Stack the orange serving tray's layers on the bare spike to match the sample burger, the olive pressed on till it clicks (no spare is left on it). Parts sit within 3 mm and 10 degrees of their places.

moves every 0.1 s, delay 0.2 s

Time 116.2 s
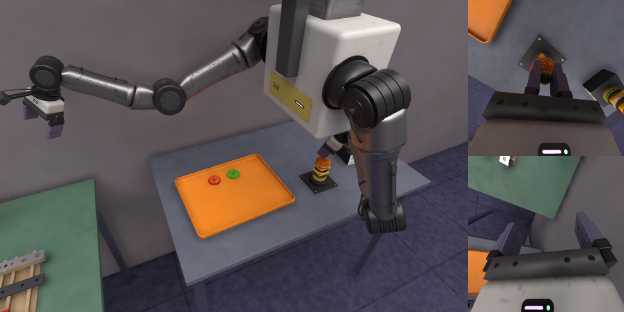C540 R355613421456589488420467551094e447601449 L589670462465590524558500582019e608654373

L499506500
L499507500
L500507500
L499507500
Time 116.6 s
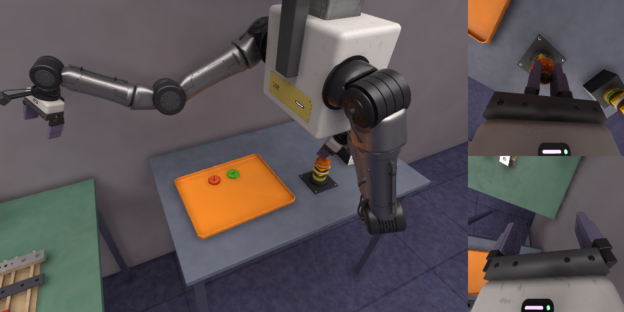C540 R355613421456589488420467551094e447601449 L590671462465590524558500582019e608654372

L499508500
hold
hold
L499507499499501500500
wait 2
L500500500500500500500
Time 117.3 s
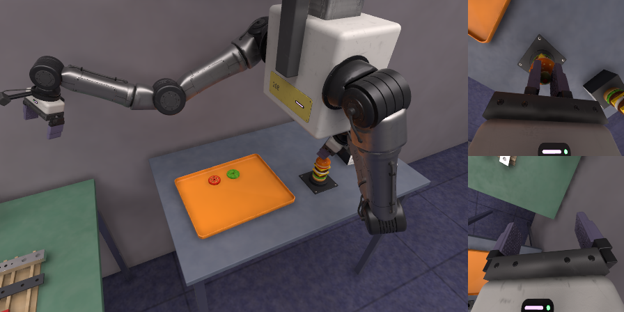C540 R355613421456589489420467550094e447601449 L590671462465591525558500582019e608654372

hold
hold
R500500500
hold
hold
L500498500
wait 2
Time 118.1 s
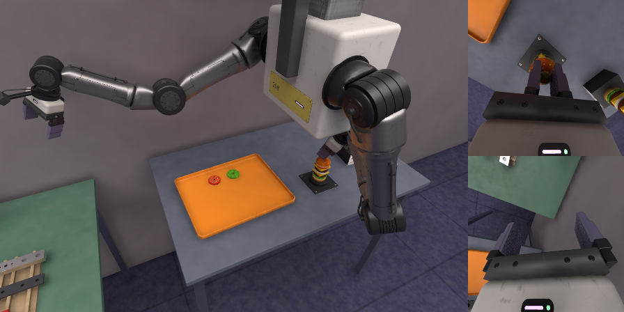C540 R355613421456589488420467551094e447601449 L590671462465591525558500582019e608654372

L500500500
hold
hold
hold
L500500500500500500540
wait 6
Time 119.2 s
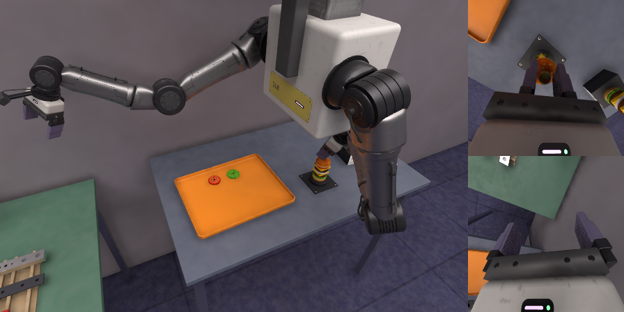C540 R355613421456589488420467550094e447601449 L590671462465591525558500582034e608654372

hold
hold
hold
L500499500
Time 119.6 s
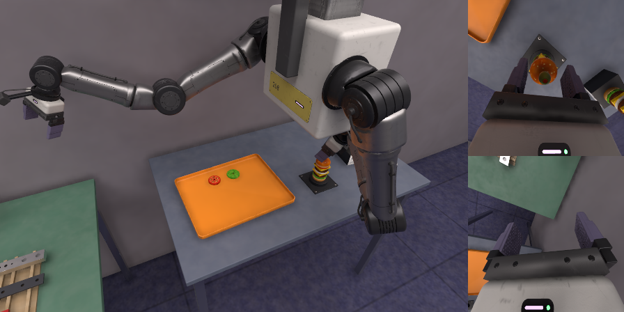C540 R355613421456589488420467550094e447601449 L590671462465591525558500582059e608654372

L500489500
L500475499e512496507
L507468491e526490501
L517469480e535484488
L526476468e538477471
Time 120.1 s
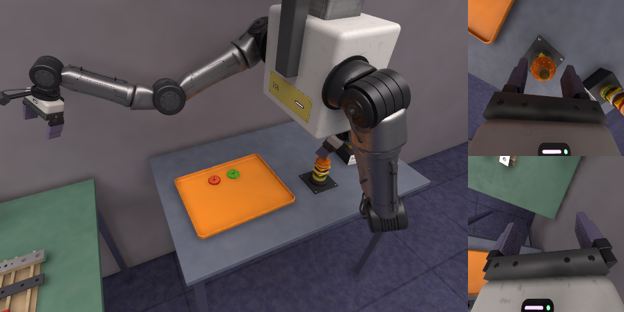C540 R355613421456589489420467550094e447601449 L590663461466590525558500581059e613652374

L530484463e536472459
L530490463e533469456
L527492467e524473460
L521493474
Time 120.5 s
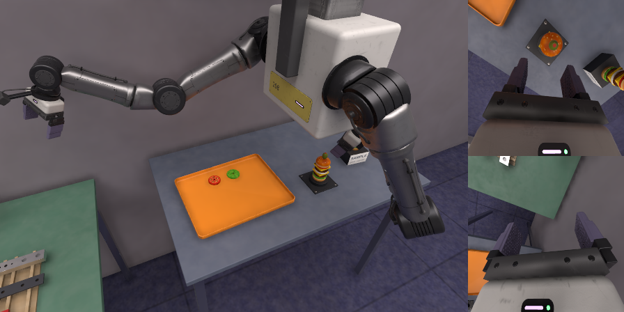C540 R355613421456589488420467551094e447601449 L600656449466591525558500581059e625645364

L515495481
L508498490
hold
L500500500
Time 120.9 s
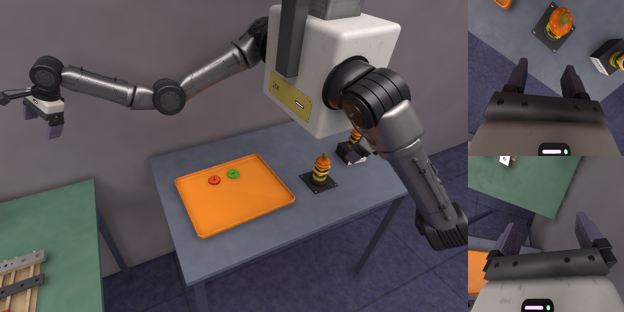C540 R355613421456589488420467551094e447601449 L609653439465591525558500582059e632635350

hold
hold
hold
hold
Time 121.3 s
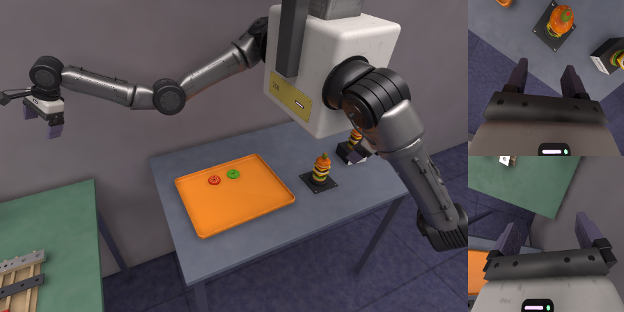C540 R355613421456589488420467551094e447601449 L609653439465591525558500582059e632635349

hold
hold
hold
hold
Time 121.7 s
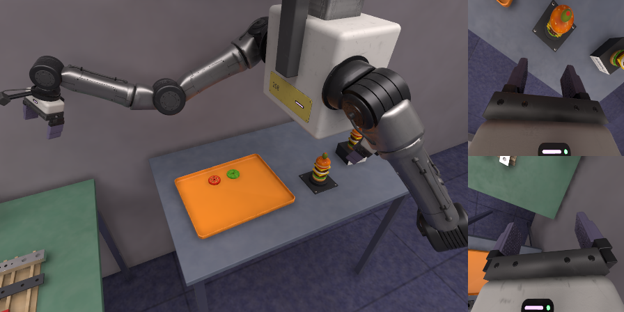C540 R355613421456589488420467551094e447601449 L609653439465591525558500582059e632635349

hold
hold
hold
hold
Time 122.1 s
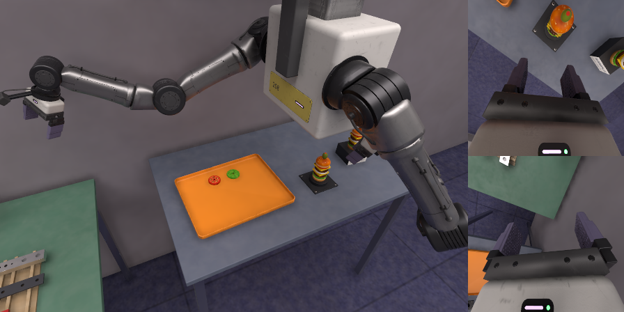C540 R355613421456589488420467551094e447601449 L609653439465591525558500582059e632635349

done
